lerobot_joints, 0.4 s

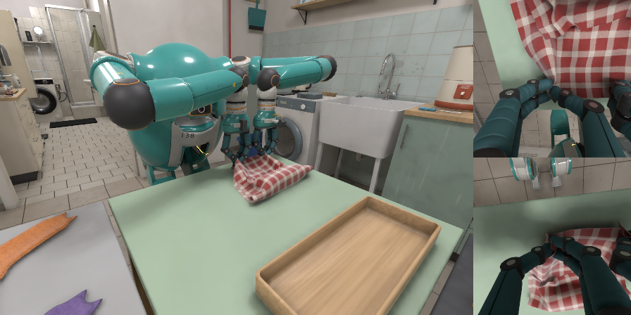R joints 102 33 -68 120 84 -96 20, 341 22 846, 0 1 -100, 5 100 1, 0, tips 0 -6 143, 12 5 145, -12 6 145. L joints 102 67 -75 137 -92 83 1, 344 136 844, -1 -1 -100, -6 -100 1, 0, tips 0 4 141, 12 -8 144, -12 -8 144. Torso joints 396. Base. Camera 862 -375 1118, -74 56 -38, 61 80 1
{"right_j1.pos": 102.0, "right_j2.pos": 33.0, "right_j3.pos": -68.2, "right_j4.pos": 119.7, "right_j5.pos": 83.5, "right_j6.pos": -96.1, "right_j7.pos": 20.5, "right_grip.pos": 0, "right_thumb_x.pos": 0.0, "right_thumb_y.pos": -6.3, "right_thumb_z.pos": 143.3, "right_index_x.pos": 11.5, "right_index_y.pos": 5.0, "right_index_z.pos": 144.9, "right_middle_x.pos": -11.5, "right_middle_y.pos": 6.3, "right_middle_z.pos": 145.5, "left_j1.pos": 102.4, "left_j2.pos": 66.6, "left_j3.pos": -75.3, "left_j4.pos": 137.4, "left_j5.pos": -91.6, "left_j6.pos": 83.4, "left_j7.pos": 0.5, "left_grip.pos": 0, "left_thumb_x.pos": 0.0, "left_thumb_y.pos": 4.5, "left_thumb_z.pos": 141.5, "left_index_x.pos": 11.5, "left_index_y.pos": -7.6, "left_index_z.pos": 143.7, "left_middle_x.pos": -11.5, "left_middle_y.pos": -8.4, "left_middle_z.pos": 144.0, "t1.pos": 396.2, "forward.pos": 0.0, "left.pos": 0.0, "turn_left.pos": 0.0}

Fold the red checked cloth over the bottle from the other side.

{"right_j1.pos": 104.4, "right_j2.pos": 34.0, "right_j3.pos": -67.5, "right_j4.pos": 118.8, "right_j5.pos": 86.2, "right_j6.pos": -96.1, "right_j7.pos": 19.6, "right_grip.pos": 0, "right_thumb_x.pos": 0.0, "right_thumb_y.pos": 7.5, "right_thumb_z.pos": 136.1, "right_index_x.pos": 11.5, "right_index_y.pos": -6.0, "right_index_z.pos": 139.8, "right_middle_x.pos": -11.5, "right_middle_y.pos": -5.7, "right_middle_z.pos": 140.0, "left_j1.pos": 104.5, "left_j2.pos": 67.0, "left_j3.pos": -73.6, "left_j4.pos": 136.2, "left_j5.pos": -88.2, "left_j6.pos": 84.6, "left_j7.pos": -0.8, "left_grip.pos": 0, "left_thumb_x.pos": 0.0, "left_thumb_y.pos": -6.4, "left_thumb_z.pos": 136.6, "left_index_x.pos": 11.5, "left_index_y.pos": 0.1, "left_index_z.pos": 140.5, "left_middle_x.pos": -11.5, "left_middle_y.pos": 1.8, "left_middle_z.pos": 140.4, "t1.pos": 395.2, "forward.pos": 0.1, "left.pos": 0.0, "turn_left.pos": 0.0}
